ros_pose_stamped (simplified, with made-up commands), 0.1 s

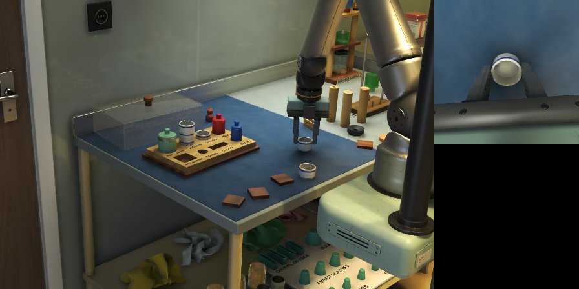R 446 -151 35, 0 0 -100, -70 -71 0, 41. Camera -627 1219 738, 66 -64 -39, -68 -73 3
pose: {position: {x: 0.4455, y: -0.1513, z: 0.0354}, orientation: {x: -0.925, y: 0.381, z: 0.001, w: 0.002}}
gripper: {position: 0.0410}

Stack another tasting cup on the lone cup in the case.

pose: {position: {x: 0.4522, y: -0.1446, z: 0.0613}, orientation: {x: -0.925, y: 0.381, z: 0.000, w: 0.002}}
gripper: {position: 0.0370}
